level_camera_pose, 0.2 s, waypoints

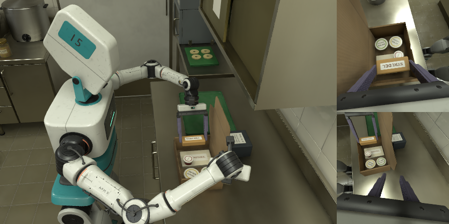R 217 833 704, 18 82 55, 95 0 -30, 48. L 115 945 1017, 5 88 -47, -99 0 -11, 109. Base. Camera 1916, 0 61 79, 100 0 0
R554708426518582555595500470048 L529736504505588453401500489109 B500500500

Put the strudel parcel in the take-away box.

L529737504505588452401500489095
